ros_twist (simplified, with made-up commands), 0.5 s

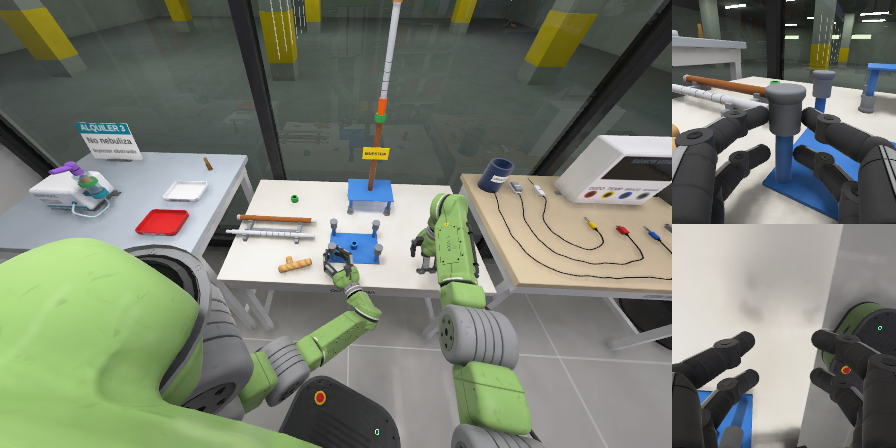R 601 -59 797, 0 0 -100, -87 -49 0, 46, tips 19 -31 147, 18 31 147, -18 31 147, -18 -31 147. L 530 244 753, 65 76 0, 76 -65 0, 24, tips 18 20 147, 18 -20 147, -18 -19 146, -18 16 147. Base. Camera 104 33 1460, 60 28 -75, 42 -91 0

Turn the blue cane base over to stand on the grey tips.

right_twist: {linear: {x: 0.000, y: 0.000, z: 0.000}, angular: {x: 0.00, y: 0.00, z: 0.00}}
right_gripper: {position: 0.046}
right_thumb: {thumb_x: 0.000, thumb_y: 0.000, thumb_z: 0.000}
right_index: {index_x: 0.000, index_y: 0.000, index_z: 0.000}
right_middle: {middle_x: 0.000, middle_y: 0.000, middle_z: 0.000}
right_ring: {ring_x: 0.000, ring_y: 0.000, ring_z: 0.000}
left_twist: {linear: {x: 0.000, y: 0.000, z: 0.000}, angular: {x: 0.00, y: 0.00, z: 0.00}}
left_gripper: {position: 0.022}
left_thumb: {thumb_x: 0.000, thumb_y: -0.008, thumb_z: -0.002}
left_index: {index_x: 0.000, index_y: 0.009, index_z: -0.004}
left_middle: {middle_x: 0.000, middle_y: 0.020, middle_z: -0.004}
left_ring: {ring_x: 0.000, ring_y: -0.008, ring_z: -0.003}
cmd_vel: {linear: {x: 0.000, y: 0.000}, angular: {z: 0.000}}
